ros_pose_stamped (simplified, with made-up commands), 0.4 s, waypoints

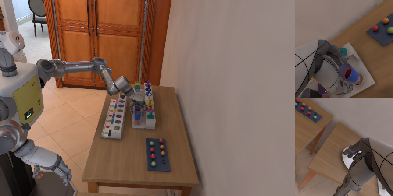R 407 -388 226, 0 0 -100, 100 0 0, 104, tips 9 -10 133, 25 112 135, 7 113 135, -11 113 131. L 671 251 98, 0 0 -100, -99 -11 0, 54, tips 13 -16 134, 25 -86 135, 6 -86 135, -11 -43 71. Base. Camera 728 -884 908, 0 86 -52, 99 6 10
right_pose: {position: {x: 0.4066, y: -0.3879, z: 0.2257}, orientation: {x: -0.707, y: -0.707, z: 0.000, w: 0.002}}
right_gripper: {position: 0.1037}
right_thumb: {thumb_x: 0.0088, thumb_y: -0.0100, thumb_z: 0.1331}
right_index: {index_x: 0.0249, index_y: 0.1122, index_z: 0.1349}
right_middle: {middle_x: 0.0065, middle_y: 0.1127, middle_z: 0.1353}
right_ring: {ring_x: -0.0114, ring_y: 0.1131, ring_z: 0.1314}
left_pose: {position: {x: 0.6712, y: 0.2514, z: 0.0982}, orientation: {x: 0.744, y: -0.668, z: -0.002, w: 0.001}}
left_gripper: {position: 0.0538}
left_thumb: {thumb_x: 0.0129, thumb_y: -0.0160, thumb_z: 0.1340}
left_index: {index_x: 0.0254, index_y: -0.0859, index_z: 0.1354}
left_middle: {middle_x: 0.0064, middle_y: -0.0861, middle_z: 0.1351}
left_ring: {ring_x: -0.0110, ring_y: -0.0435, ring_z: 0.0712}
base: {forward: 0.0000, left: 0.0000, turn_left: 0.000}

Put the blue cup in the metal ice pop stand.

right_pose: {position: {x: 0.4065, y: -0.3877, z: 0.2258}, orientation: {x: -0.707, y: -0.707, z: 0.000, w: 0.001}}
left_pose: {position: {x: 0.6708, y: 0.2516, z: 0.0915}, orientation: {x: 0.742, y: -0.671, z: -0.001, w: -0.001}}
left_gripper: {position: 0.0399}
left_thumb: {thumb_x: 0.0143, thumb_y: -0.0224, thumb_z: 0.1339}
left_index: {index_x: 0.0254, index_y: -0.0775, index_z: 0.1354}
left_middle: {middle_x: 0.0063, middle_y: -0.0776, middle_z: 0.1351}
left_ring: {ring_x: -0.0105, ring_y: -0.0435, ring_z: 0.0713}
base: {forward: 0.0001, left: -0.0006, turn_left: -0.001}
